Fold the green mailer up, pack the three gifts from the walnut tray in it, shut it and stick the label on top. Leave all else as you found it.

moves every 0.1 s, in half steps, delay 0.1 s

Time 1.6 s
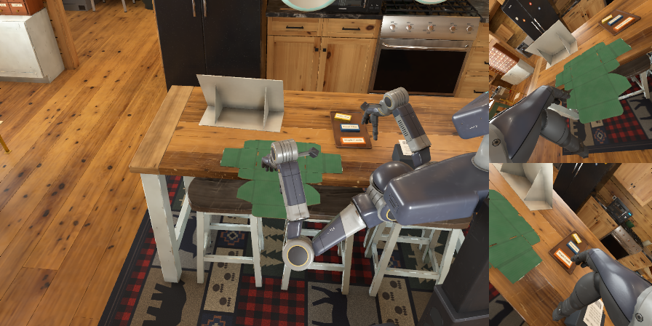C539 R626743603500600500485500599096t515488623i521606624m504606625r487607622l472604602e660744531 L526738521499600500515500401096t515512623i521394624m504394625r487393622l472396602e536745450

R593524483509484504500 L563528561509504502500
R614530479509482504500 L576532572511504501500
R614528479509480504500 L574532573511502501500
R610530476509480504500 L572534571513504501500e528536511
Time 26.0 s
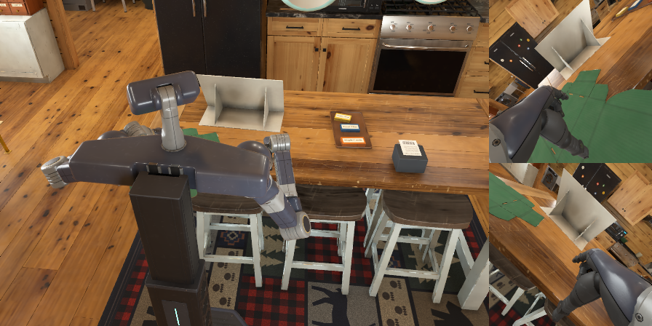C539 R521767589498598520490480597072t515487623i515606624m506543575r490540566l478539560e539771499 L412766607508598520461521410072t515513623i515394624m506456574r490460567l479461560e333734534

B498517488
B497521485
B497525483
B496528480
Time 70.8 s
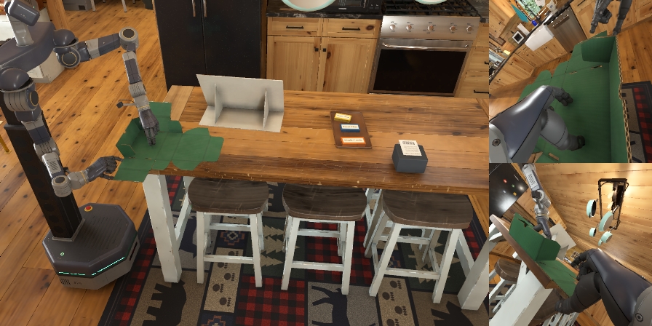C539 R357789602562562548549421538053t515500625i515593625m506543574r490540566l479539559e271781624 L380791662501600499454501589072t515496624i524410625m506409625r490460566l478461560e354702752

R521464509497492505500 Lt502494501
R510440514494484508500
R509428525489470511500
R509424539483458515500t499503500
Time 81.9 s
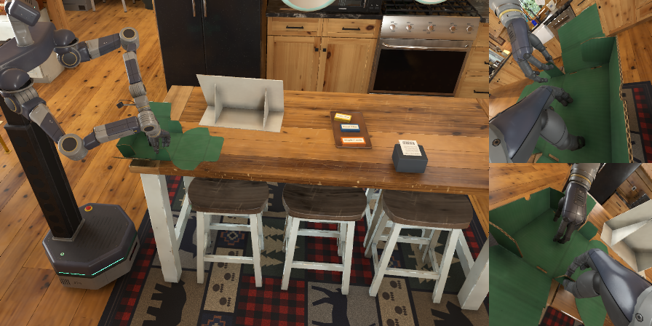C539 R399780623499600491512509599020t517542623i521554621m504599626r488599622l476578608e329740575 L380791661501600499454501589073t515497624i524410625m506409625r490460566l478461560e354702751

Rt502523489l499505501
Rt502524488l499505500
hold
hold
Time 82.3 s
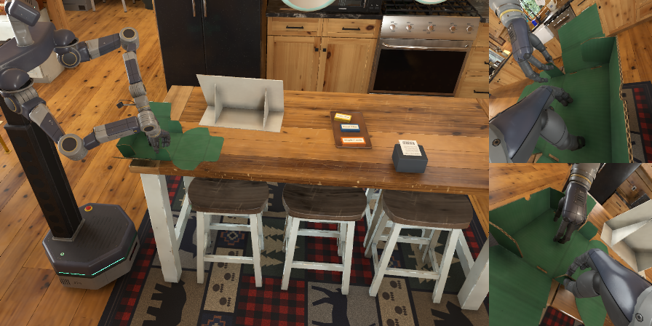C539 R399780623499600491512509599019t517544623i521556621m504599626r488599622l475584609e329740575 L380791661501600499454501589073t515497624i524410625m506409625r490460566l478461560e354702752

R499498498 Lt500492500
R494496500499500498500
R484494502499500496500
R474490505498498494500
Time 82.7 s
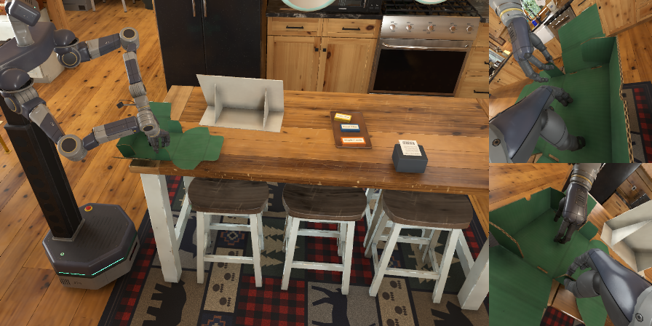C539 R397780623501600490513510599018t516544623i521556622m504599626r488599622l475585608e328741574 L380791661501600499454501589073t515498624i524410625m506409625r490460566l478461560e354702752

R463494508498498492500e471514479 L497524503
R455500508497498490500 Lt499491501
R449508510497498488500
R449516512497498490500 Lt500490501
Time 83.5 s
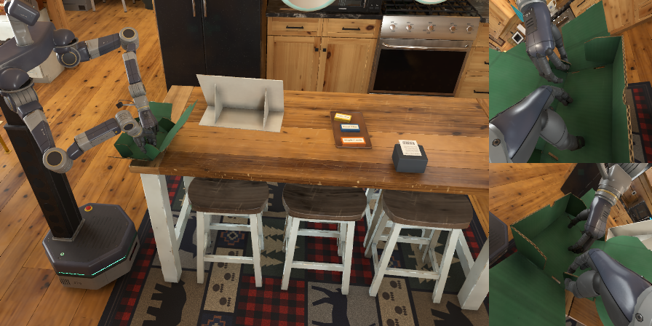C539 R382784625514598489513510599018t516545622i520558622m504599626r488599622l475586608e312753568 L379791661501600499454501589073t514497624i524410625m507408625r490460566l478461560e354702751

R487540497511498501500 Lt502491500m498495501
R495536495513498501500
R500532494513498501500 Lm498496501
R504530493513500501500 Lt503492501m497496502
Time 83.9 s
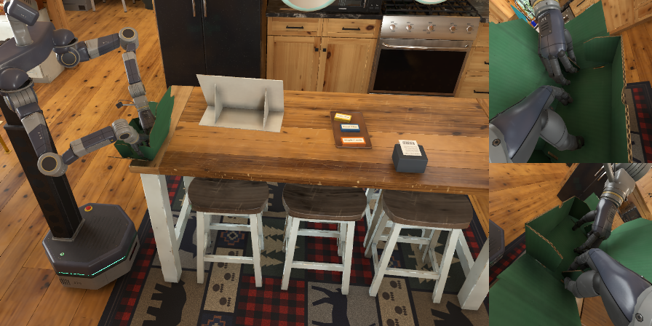C539 R379789625515599498512500599018t517546622i521559622m504599626r488599622l475586608e306758569 L379791661501600499454501589073t514496624i524410625m507407625r490460566l478461560e354702751

R505524495508500500500 Lt503493501m497497502
Re497500497
Lm498498502
Lt504493501
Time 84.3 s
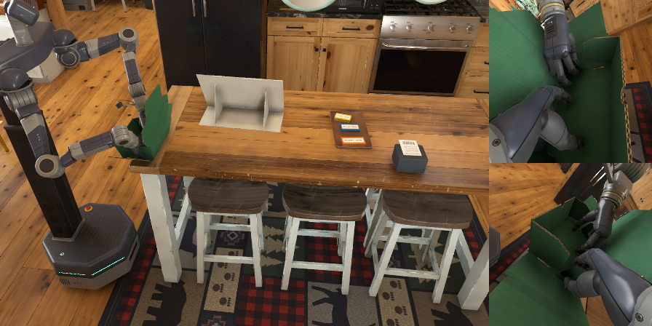C539 R379791625515599502512496599017t518547622i521559622m504599626r488599622l475586608e304759569 L379791661501600499455501589073t513497624i524410625m506408625r490460566l478461560e354702751

hold
Re502500501 Le494544514
Lt505493501m499498501e485576527
Le479588529
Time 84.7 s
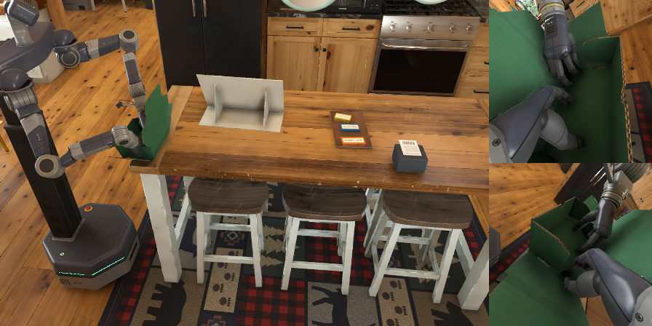C539 R379791625515599502512496599017t518547622i521559622m504599626r488599622l475586608e304759569 L379791661501600499455501589073t514497625i524410625m506408626r490460566l478461560e352709754

R508510498 Le475590523
Lt505494500e472590518
Lm498499501e468590513
Le466590505
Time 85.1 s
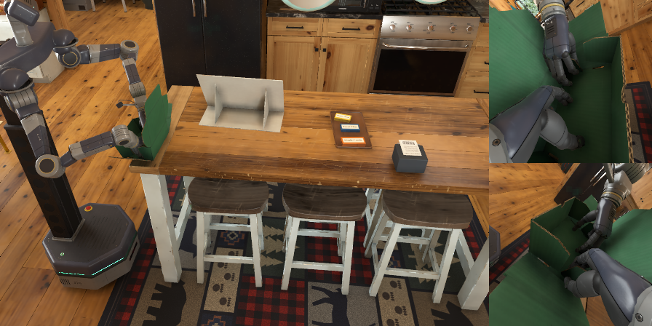C539 R380791625515599502512496599017t518547622i521559623m504599626r488599622l475586608e304759569 L380791661501600499455501589073t515496624i524410625m506408625r490460566l478461560e347725758

Le464588498
L501518504t504495501e463582494
R499510498498502499500 L501490502502502501500m498500501e479548493
R495508497497504497500 L500458500502506501500
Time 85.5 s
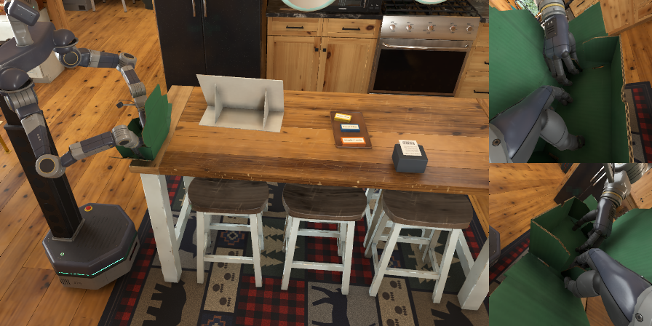C539 R380791625516599501513497599017t517547622i521559623m504599626r488599622l475586608e304759569 L380790661500600500455500589070t518493625i524410625m505407626r490460566l478461560e341739758

R491508496499504496500 L499432496500506500500t499501500m500502500
R489508497499504496500t502503499l499504500 L492422500498500501500t497504499m502502499
R487508497497504497500t503506497 L482414503495490497500t497505499
R487508497497502497500t505509495l499504500 L474414505493482496500e499472519
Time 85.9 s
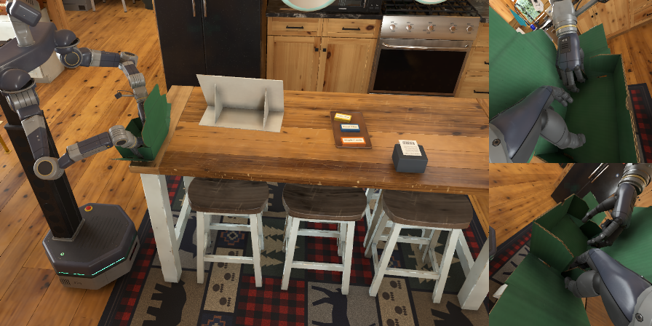C539 R379791625520598500516497599018t516545622i521558622m504599626r488599622l474589608e300761569 L379774661501600498455502589071t516495624i524410625m506409626r490460566l478461560e343734759

Rt506513493l499505499 L464428506490478494500e493478521
R493510498498502501500t507517492l499506498 L452446505492478494500
R494510500498500501500t508522489l499506498 L432474502495488497500
L421498499498496501500
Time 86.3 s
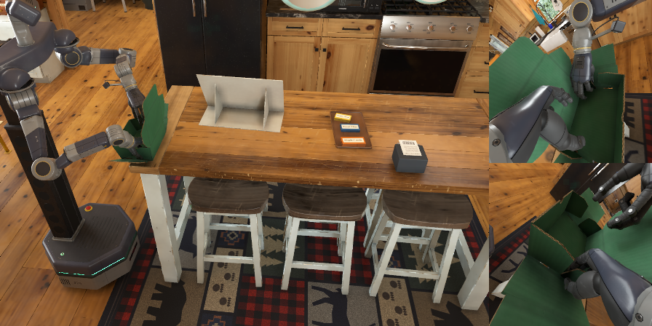C539 R378791624522598499517497598018t517545621i521557622m504599626r488599622l473596607e298762569 L369762662505600493443509582072t516497624i524410625m506409625r490460566l478461560e341732763

R496508499500500500500 L420512495
L434522495e493516498
R496508501 L464542498e486522502
L489560499e478530504
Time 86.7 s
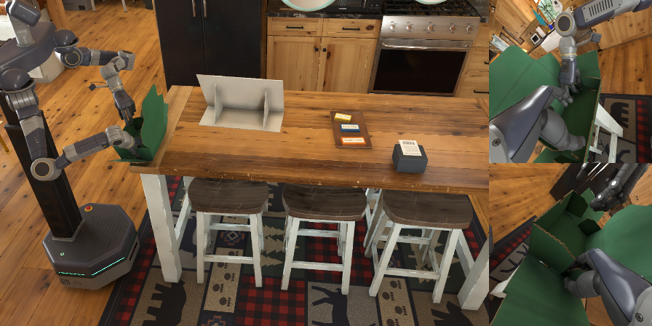C539 R378791624523597499517497598017t518546621i521558622m504599626r488599622l473597606e297762570 L356767661505600493443509581072t516497624i524410625m506409625r490460566l478461560e338736763

R496508501498498501500 L500566500
R494508502498498499500 L506556500
R494508502495500491500 L522532496
R492510502494500485500 L540510493
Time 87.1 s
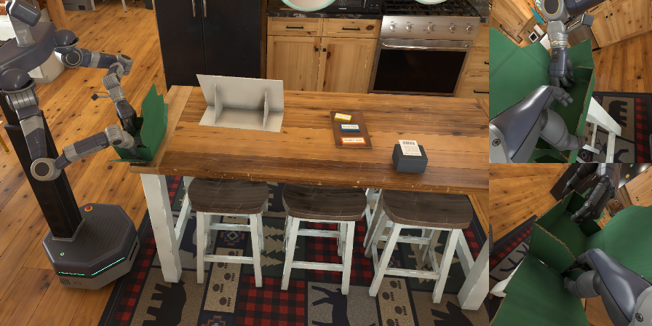C539 R378791624526597498517498598017t518546621i521558622m504599626r488599622l473597606e296763570 L358779661504600493443509582073t516497624i524410625m506409625r490460566l478461560e334742764

R490510503492500477500 L549500490t499500500
R490512501491500474500t500504499l500502499 L545498492
R490514501490500470500t500507498 L526500495
R490514503489498468500t501513495 L508500498t499495501
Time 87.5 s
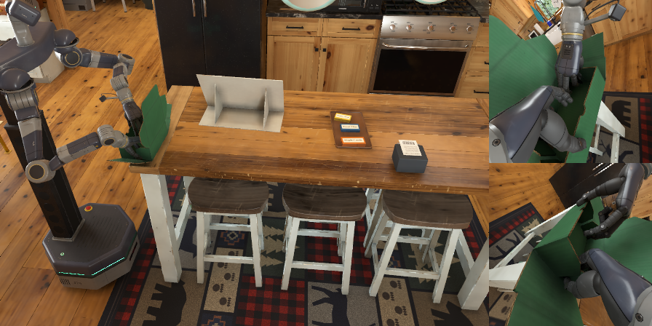C539 R377791624545589492518500598019t517544622i521556622m504599626r488599622l473598605e286769574 L366779659504600493443508582076t516501624i524410625m506409625r490460566l478461560e338740762

R490516501491498467500t504520491
R492516500491498467500t505522490e432530548 L501500498t498494501
R492516500491498474500t506524488 L501500498t498493501
R494514500493498483500 Lt498492501
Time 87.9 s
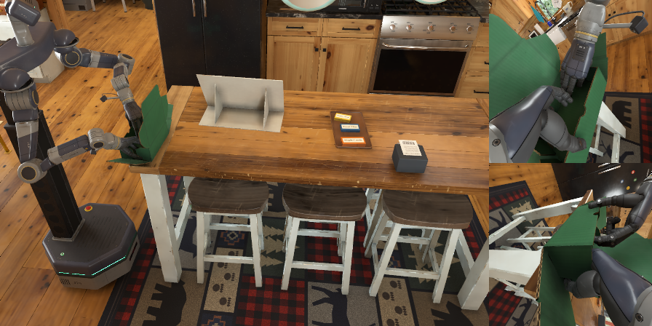C539 R377791624564576488518501598019t517544623i520556622m504599626r488599622l473599605e275774581 L367779659504600493443509582077t515501624i524410625m506409625r490460566l478461560e338740762

Lt499492500
Lt499492500
R499514502499498502500 Lt500493500
R499514502499498504500 L499494498t500493500e504492501
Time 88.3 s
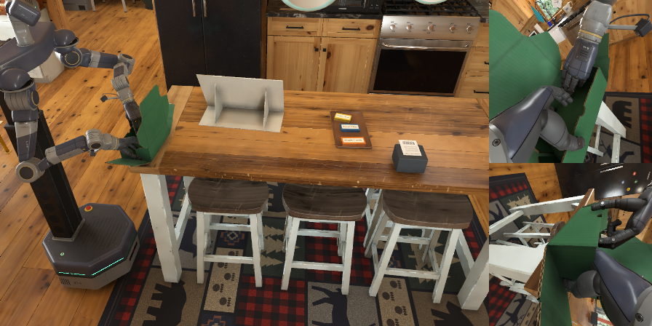C539 R377791624566574486518502598019t518544623i520556622m504599626r488599622l473599605e271775584 L367779659504600493443509582073t514498624i524410625m506409625r490460566l478461560e338740762

L494474500e509482502
L486452502e511476503
L484434509e514468504
L486428516500502500500t499499500e510462514
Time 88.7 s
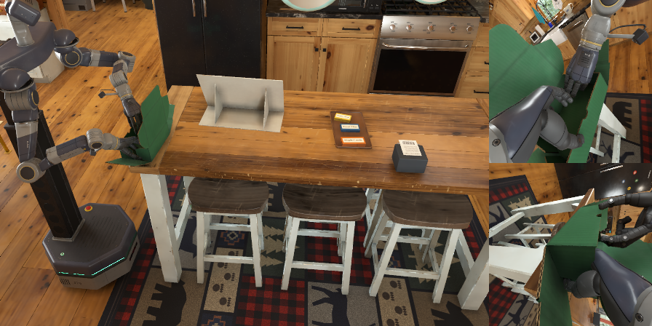C539 R377791624565575487518502598018t518544623i520557622m504599626r488599622l473599605e273775584 L365772660505600492443509581068t515492624i524410625m506409625r490460566l478461560e339737762

L497432534500510500500t500504500
L513442554500520500500t500505500
L525456576501530502500
L534466592502536501500
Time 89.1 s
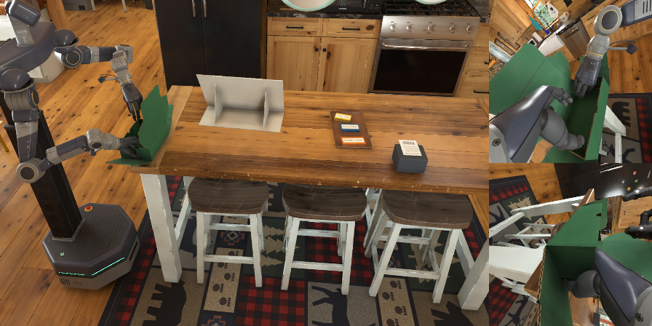C539 R377791624565575487518502598018t518544623i520557622m504599626r488599622l473599605e273775584 L367757671504600492454509589071t514496624i524410625m506409625r490460566l478461560e335727772

L540476601502538499500
L545486604500540500500
L548494605501540502500
L547498609502538501500e491496507
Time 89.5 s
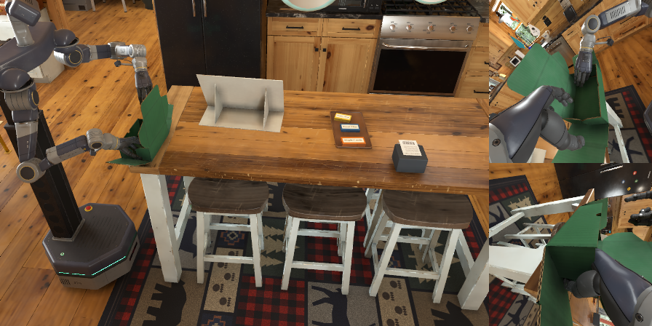C539 R377791624565575487518502598018t518544623i520557622m504599626r488599622l473599605e273775584 L376754691502600492478509597072t514496624i524410625m506409625r490460566l478461560e326728778

L542504615502536501500e495492505
L538508620500532500500e495494505
L534514621496530499500e497490505
L530520614494526502500e505482503
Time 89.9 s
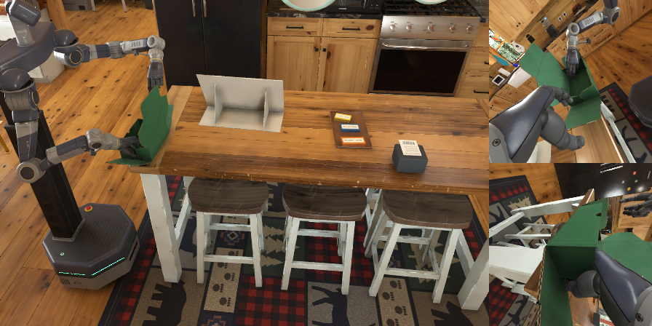C539 R377791624565575487518502598018t518544623i520557622m504599626r488599622l473599605e273775584 L385755720500599490506510599072t514496624i524410625m506409625r490460566l478461560e324727780

L521526590494520502500e510490497
L514536558496514501500e510502493
L505552526496508501500
L501572502494504502500
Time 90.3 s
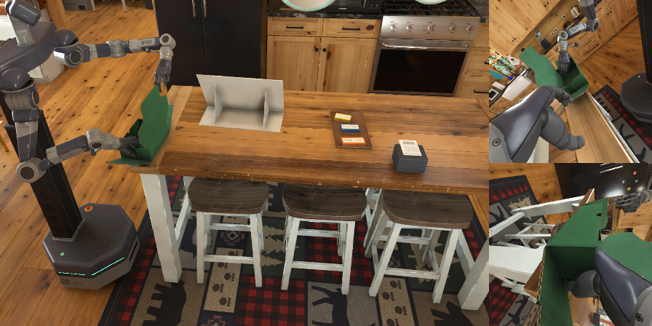C539 R377791624565575487518502598018t518544623i520557622m504599626r488599622l473599605e273775584 L389761734498599485517515597072t514496624i524410625m506409625r490460566l478461560e325726780

L496596487492500502500
L494600479492500502500e495550481
L496562485e497526488
L498520494
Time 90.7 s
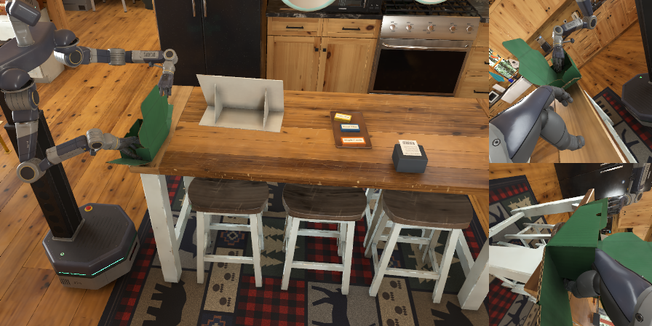C539 R377791624565575487518502598018t518544623i520557622m504599626r488599622l473599605e273775584 L388781731496598479517521596072t514496624i524410625m506409625r490460566l478461560e324737776

hold
L498498499
hold
hold
L498496499
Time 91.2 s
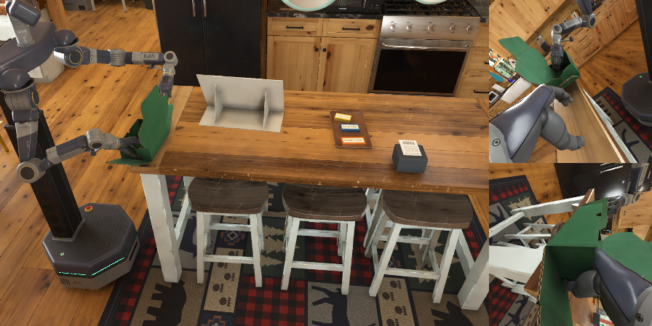C539 R377791624565575487518502598018t518544623i520557622m504599626r488599622l473599605e273775584 L388781731496598479517521596072t514496624i524410625m506409625r490460566l478461560e324737776

L495496497
hold
hold
Lt501498500i499499500m498498500
Lt503483500i497495500m498492500
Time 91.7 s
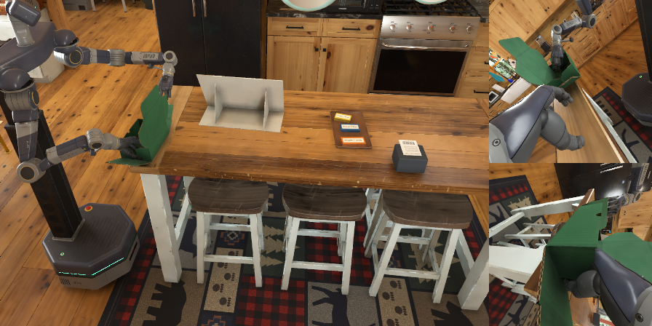C539 R377791624565575487518502598018t518544623i520557622m504599626r488599622l473599605e273775584 L388781731496598479517521596072t515496624i523410625m506409625r490460566l478461560e323737776

Lt504470501
Lt503473500i499495500m499495500
Li500496500
hold
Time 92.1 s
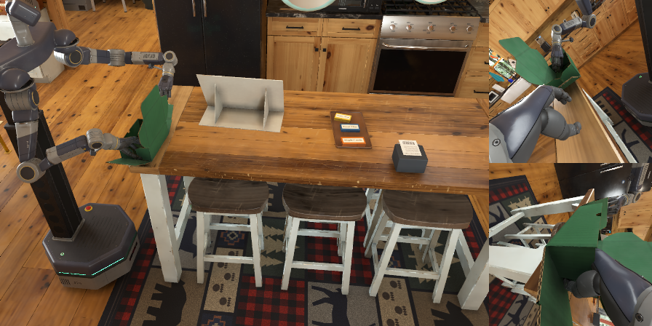C539 R377791624565575487518502598018t518544623i520557622m504599626r488599622l473599605e273775584 L388781731496598479517521596051t518469625i521404625m504402625r490460566l478461560e323737776

hold
hold
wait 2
L502504477490502503500
L504510455480504503500
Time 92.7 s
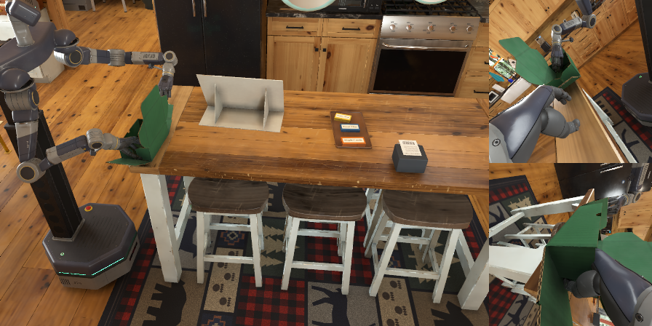C539 R377791624565575487518502598018t518544623i520557622m504599626r488599622l473599605e273775584 L388781729495597477518524596049t518466625i521402625m504402625r490460566l478461560e324738775

L504512453478504504500
L501508460478504504500
L498502471478504504500
L497498480478502504500m500499499
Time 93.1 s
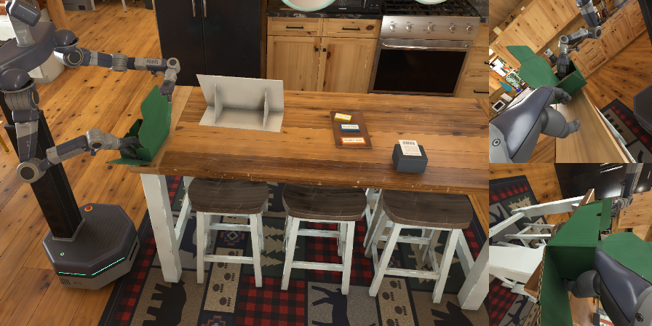C539 R377791624565575487518502598018t518544623i520557622m504599626r488599622l473599605e273775584 L389783720491592461520540589049t518466625i521402625m504402625r490460566l478461560e327743770

L496494485478500504500m500499500e503508489
L494492477474500505500e503510489
L489480451465500508500
L482470428455500510500
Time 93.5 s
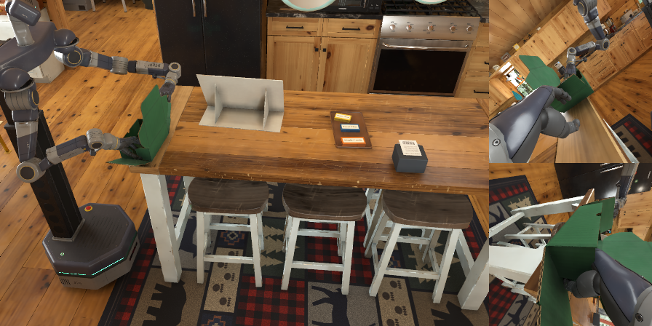C539 R377791624565575487518502598018t518544623i520557622m504599626r488599622l473599605e272775584 L388781715488583446518555581049t518466625i521402625m504401625r490460566l478461560e328745768

L481474424459500509500m500501500
L484486434471500506500
L486494442480500503500m500500499
L487498446487500504500m500498499e493520483
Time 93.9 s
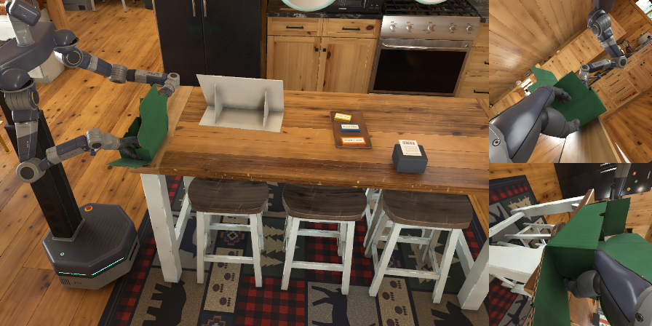C539 R377791624565574487518502598019t518544623i520556622m504599626r488599622l473599605e272775584 L384776700484565426514576563048t518466625i521402625m504403625r490460566l478461560e326754761

L487498446m500497499e493512490
R498514501499498502500 L487498446504500499500i500499500m500496500
Rt500507497 L487500446517500495500m499495500
Rt499511495 L488504449528500494500i499503501m499493501
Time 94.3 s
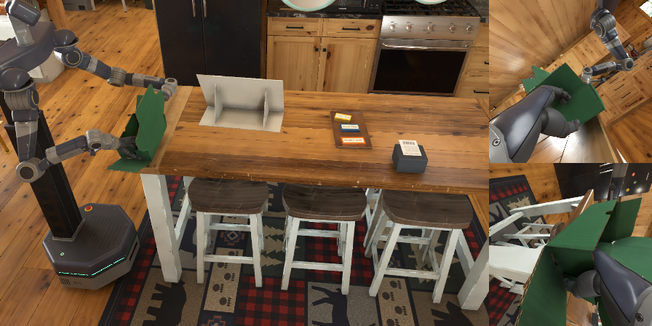C539 R377790624566574488517501598018t519544623i520556622m503598625r488599622l473599605e272775584 L382775689484562424513578561050t518465625i521397624m504403625r490460566l478461560e324757758

Rt498515493m504503501 L491508461524500495500i499511503m499492501
Rt498522491m506509501 Li500517504
Rt498524490m509513500 Li500519504m500494499
Rm510516499 Lm501493498
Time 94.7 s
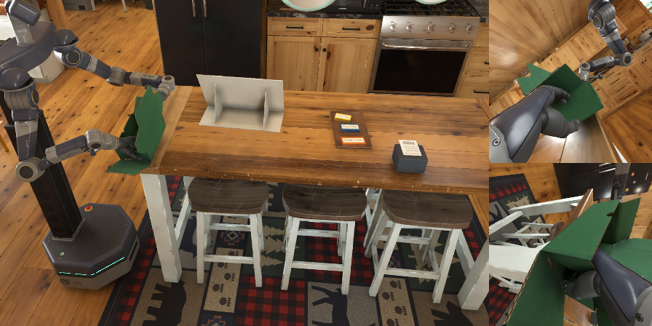C539 R377790624567573487518500598018t518541624i520554621m503593625r488599622l473599605e272775584 L381774687485568428514573566052t518465625i521395624m504402627r490460566l478461560e324757759

Lm502492496
R495520505 Lm502491495
Rt501521491m500507501 L497514476521502494500t497512500i503504501m502503499
Rm499509501 L496514472542502493500m502511501e518470520
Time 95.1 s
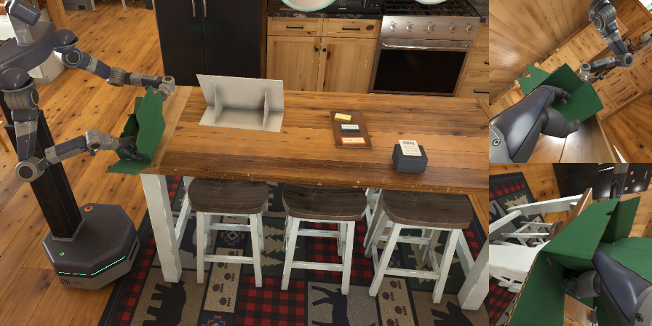C539 R377790624567573487519500598018t518541624i520555621m504595624r488599622l473599605e271775584 L381774686485569429514573567054t518467625i521394623m505403624r490460566l478461560e324757759

Rm499510501 L495516466561502489500m501514501e526454528
Rm501513500 L494520462566502484500m500512500e530448527
Rt500523490m505513499 L495516466563500480500m500512500e531446522
Rm508511499 L494512472556498476500t500496499i499498500m500502500e526450520
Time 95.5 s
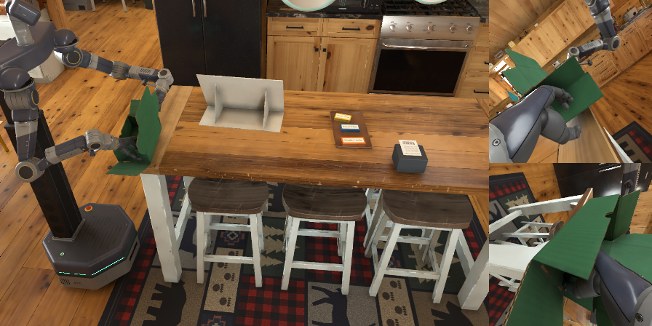C539 R377790623567573487519501598022t518540624i520554621m502601625r488599622l473599605e272775584 L381776684491591460519541589044t516477625i524411627m506425625r490460566l478461560e329747764

R497518511 L493514475551496473500t501479495i499503500m500505498r500500498l501500498e523452516
Rt502523490m502497500 L493516475546496471500t503465487i499510499m499513495r500500497l501500497e522454513
R494516510m503495500 L494516477544496465500t504462481i499516497m499517493
R494514508t501523490m503495501 L490522478542498457500t503477487i499517497m499513495r500500497l501500497
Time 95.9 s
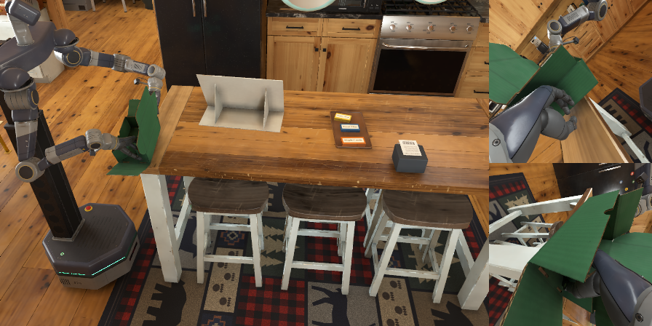C539 R377789623567573487518500598021t519540624i520555621m503598624r488599622l473599605e272775584 L381779683511599488521510597000t518445614i523424626m506442620r490460563l479461557e332739768

R493512506t500523490m504496502 L490522480537502448500t497532511i501505499m501485506r500500502l500500502
Rm504499503 L491520482531504446500m501477509l500500502
R494514508t499524490m504503502 L491518484527506449500m501471509r500500502e506482507
L491518484523508456500m501476505r500500502l500500502e510488499
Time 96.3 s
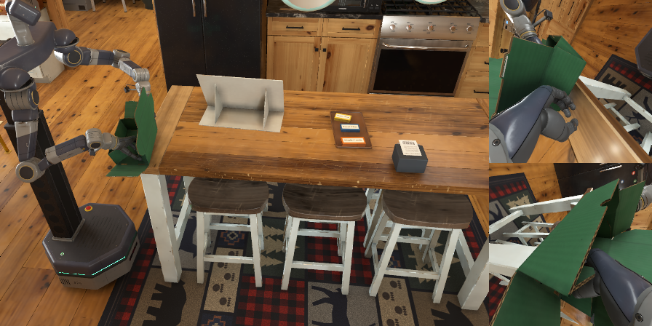C539 R377789622566574486519501598018t519540624i520555622m506591626r488599622l473599605e272775583 L382783683546589506520483596026t515473624i524430625m506435625r490460565l479461558e330737771

Rt501524490m498509499 L493516481519508466500m500479502
Rt500525490m495515497r497501500l499500500 L494516479519508472500m500482501
Rt500526489m493515497r495504500l497501500 L494512479516506477500m500485500
Rt500527489m497507498r492508499l495502500 L493508483m500489499
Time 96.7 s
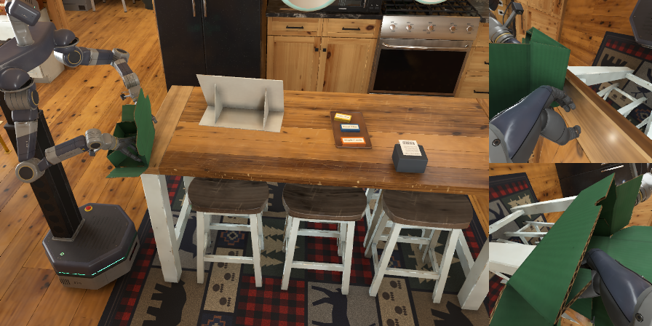C539 R377789622566573486518502598027t517536626i520554621m503602625r490595622l475598605e272775583 L382786683562578509521472594035t515477625i524429625m507424627r490460566l479461560e329737772

Rm501497501r490511499l494503499
Rm503493502r489513498l493504498 L494502487508500498500m499492499
Lm499492499
Lm500493499
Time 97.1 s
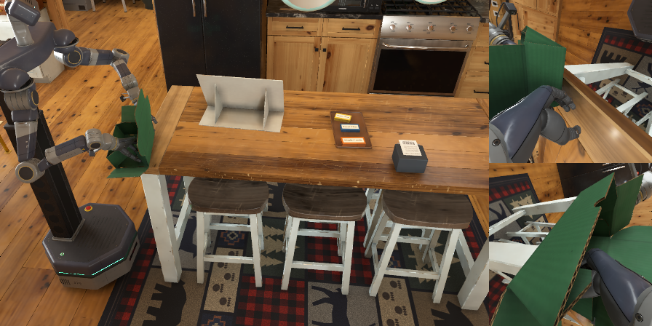C539 R377790622566574486518504598026t516535626i520553621m503600625r487596622l472599605e273774582 L382786683565575510521470593035t515477625i524429625m506426626r490460566l479461560e328737772

L494500485t500499500m500493499
Rt504528489m502497500r500504499l502500500 Lt500495500i500504500m500503500
Rm503496500r501507498l503500500 Lt500495500m500504500
Rt503528489m504495500r501509497l504500499 Lt500495500i500504500m500504500
Rr498512497 Lt500495500i500504500m500504500
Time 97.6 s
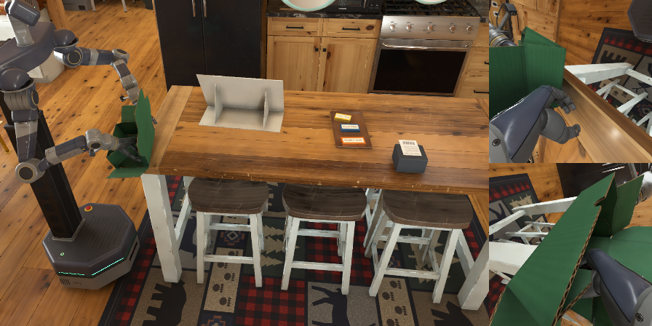C539 R377790622566574486518503598025t518535626i520553621m504598625r490597621l474599605e273775583 L382786682565576509521470593025t515473625i524433625m506433625r490460566l479461560e329738772

Rt501528489r495511498l499501500 Lt500496500i500504501m500504501
Rm502498502r492508500l497500501 Lt500496500i500504500m500503501
Lt500495500i500505500m500504501
Rt503528489m499501500r497495502l498499501 Lt500495500i500506500m500505500
